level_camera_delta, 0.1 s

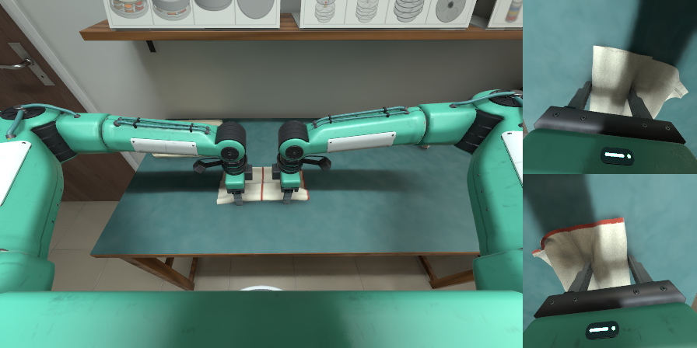R 76 491 339, 0 100 1, 2 1 -100, 68. L -69 492 334, 1 100 1, -3 -1 100, 68. Base. Head 0 50. Camera 1287, 0 77 64, 100 0 0

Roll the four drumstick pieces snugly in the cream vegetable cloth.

R500500499500500500499 L500500500 B500500500 E500499
